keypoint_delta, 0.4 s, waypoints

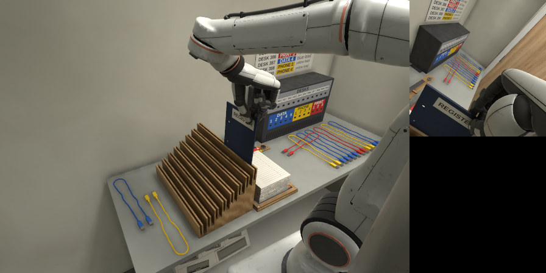R 138 339 655, 10 99 5, 85 -11 52, 0, tips 21 55 176, 33 75 178, 8 75 178, -14 57 85, -30 58 77. Base. Camera 705, -1 53 85, 100 1 0

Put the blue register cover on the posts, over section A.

R514454509485501490485503490t504526489i497487495m499488494r499502496l500501496
